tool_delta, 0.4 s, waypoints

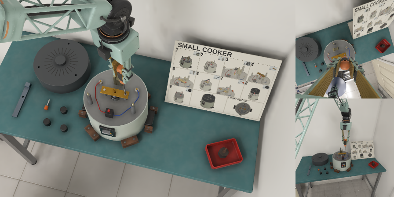R -85 1025 594, 3 100 1, 76 -1 -65, 31. Base. Camera 2141, 0 90 44, 100 0 0

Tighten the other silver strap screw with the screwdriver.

R500500503500500512469
